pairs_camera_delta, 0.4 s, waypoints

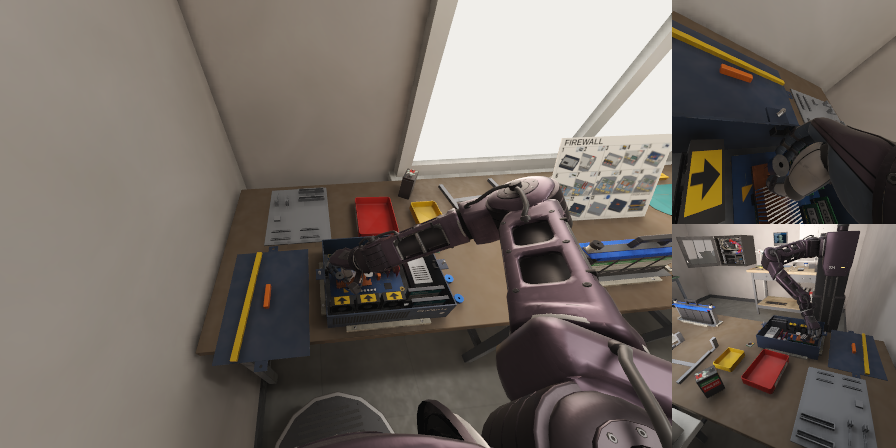R 11 149 669, 0 67 74, -78 -47 43, 25, tips 13 21 104, 20 58 105, 5 59 105, -9 34 55, -18 33 50. Base. Head -12 48. Camera 655, 0 -67 -74

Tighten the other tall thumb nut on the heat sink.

position x=+0 y=+1 z=+0 rotation rx=-0.1 ry=+1.3 rz=+1.5 grip=-19 thumb thumb_x=+1 thumb_y=+8 thumb_z=-1 index index_x=+0 index_y=-3 index_z=+0 middle middle_x=+0 middle_y=-6 middle_z=+0 ring ring_x=+0 ring_y=+0 ring_z=-1 little little_x=+1 little_y=+0 little_z=-1 | base forward=+0 left=+0 turn_left=+0.0
